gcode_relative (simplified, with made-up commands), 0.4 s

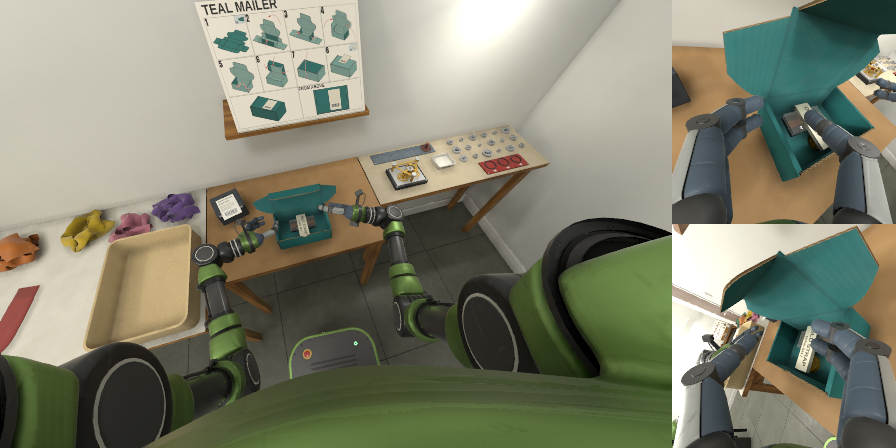R 582 -72 166, 54 80 -25, 43 -52 -74, 60, tips 0 -40 146, 12 38 146, -12 38 147. L 580 154 132, 79 -48 -39, -43 -88 22, 45, tips 0 32 146, 12 -30 147, -12 -31 147. Base. Camera 100 -13 851, 51 -10 -86, -19 -98 0

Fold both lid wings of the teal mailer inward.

T1 G91 G1 X16.0 Y-35.9 Z-5.4 A-5.8 B-13.7 C1.4 S60.2
T2 G91 G1 X12.4 Y24.8 Z11.3 A-1.2 B-7.5 C-4.8 S45.4
